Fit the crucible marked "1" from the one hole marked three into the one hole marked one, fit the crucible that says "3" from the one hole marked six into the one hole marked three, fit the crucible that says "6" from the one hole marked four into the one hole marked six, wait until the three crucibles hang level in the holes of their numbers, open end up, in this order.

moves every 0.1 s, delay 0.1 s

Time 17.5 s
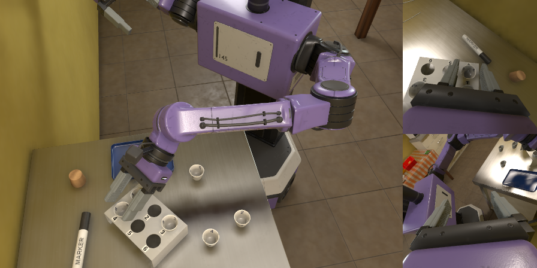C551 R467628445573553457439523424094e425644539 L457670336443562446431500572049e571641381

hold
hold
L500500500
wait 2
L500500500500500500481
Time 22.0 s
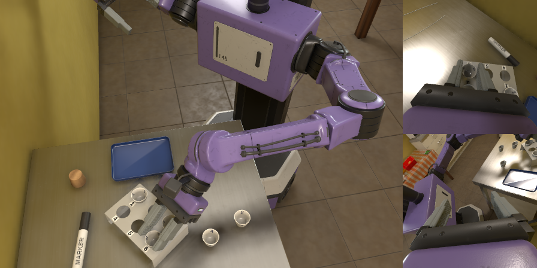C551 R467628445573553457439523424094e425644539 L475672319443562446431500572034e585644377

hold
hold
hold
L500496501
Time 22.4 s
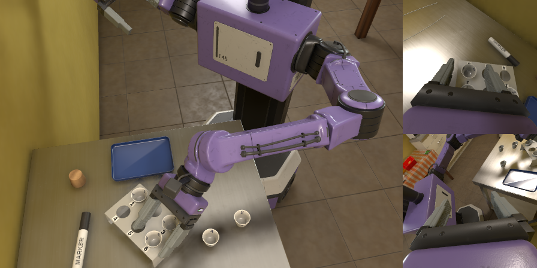C551 R467628445573553457439523424094e425644539 L475672319443562446431500572070e585644377

L500490501
L501480501
L502472502
L506464506
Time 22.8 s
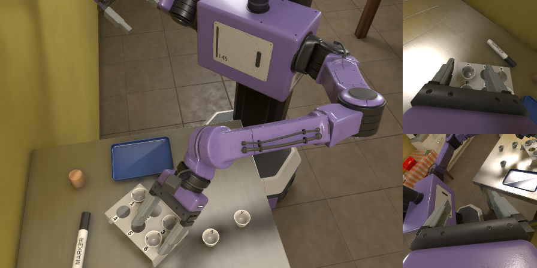C551 R467628445573553457439523424094e425644539 L475667320443562446431500572070e585643378

L513457512
L519456518
L523459521
L521468521
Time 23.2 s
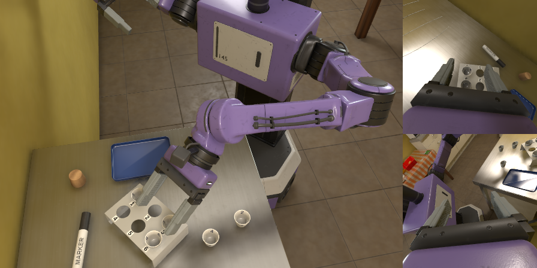C551 R467628445573553457439523424094e425644539 L480652324443562446431500572070e588637380

L517477516
L511486510
L505493505
hold
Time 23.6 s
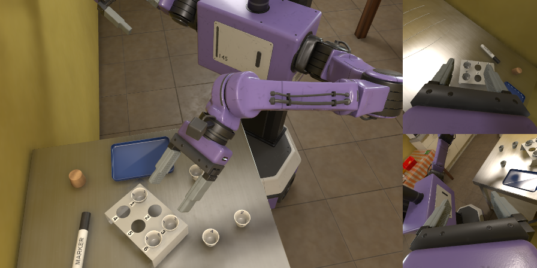C551 R467628445573553457439523424094e425644539 L486644330443562446431500572070e595633382

hold
hold
hold
hold
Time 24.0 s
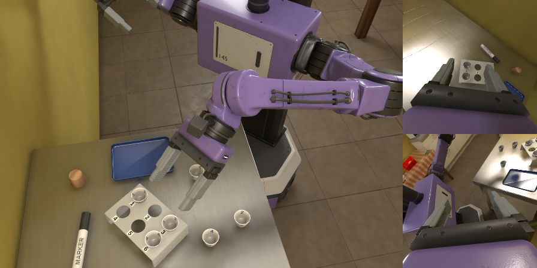C551 R467628445573553457439523424094e425644539 L486644330443562446431500572070e595632382

hold
hold
hold
hold
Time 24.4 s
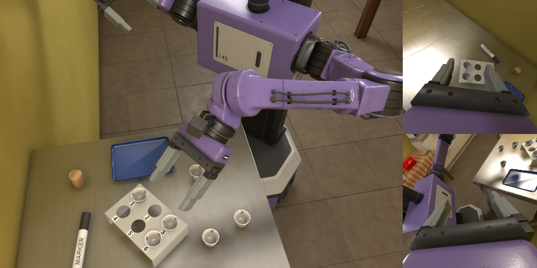C551 R467628445573553457439523424094e425644539 L486644330443562446431500572070e595632382

hold
hold
hold
hold
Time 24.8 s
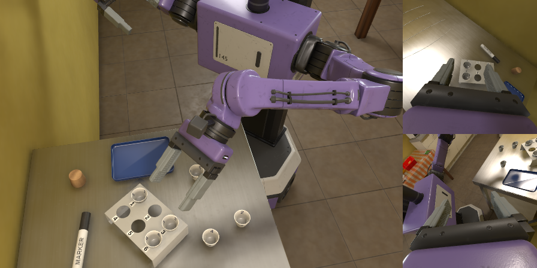C551 R467628445573553457439523424094e425644539 L486644330443562446431500572070e595632382

hold
hold
hold
hold
